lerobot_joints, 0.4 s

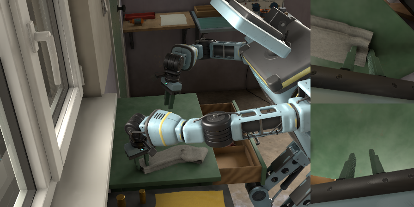R joints 100 56 -68 115 77 -92 37, 498 -263 213, 16 6 -98, 33 -94 0, 31. L joints 111 1 -95 37 98 -77 144, 651 37 121, -4 -15 -99, 94 32 -9, 27. Torso joints 371. Base. Camera 683 1229 1058, -7 -87 -49, -99 11 -6
{"right_j1.pos": 100.4, "right_j2.pos": 55.9, "right_j3.pos": -67.9, "right_j4.pos": 115.2, "right_j5.pos": 76.8, "right_j6.pos": -91.8, "right_j7.pos": 36.6, "right_grip.pos": 28, "left_j1.pos": 111.5, "left_j2.pos": 0.7, "left_j3.pos": -94.8, "left_j4.pos": 37.1, "left_j5.pos": 97.6, "left_j6.pos": -77.3, "left_j7.pos": 144.0, "left_grip.pos": 24, "t1.pos": 370.6, "forward.pos": 0.0, "left.pos": 0.0, "turn_left.pos": 0.0}

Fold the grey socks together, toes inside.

{"right_j1.pos": 100.4, "right_j2.pos": 55.8, "right_j3.pos": -67.9, "right_j4.pos": 115.1, "right_j5.pos": 76.8, "right_j6.pos": -91.9, "right_j7.pos": 36.5, "right_grip.pos": 28, "left_j1.pos": 111.1, "left_j2.pos": 0.6, "left_j3.pos": -94.6, "left_j4.pos": 36.8, "left_j5.pos": 97.7, "left_j6.pos": -77.3, "left_j7.pos": 143.8, "left_grip.pos": 17, "t1.pos": 370.5, "forward.pos": -0.1, "left.pos": 0.0, "turn_left.pos": 0.0}
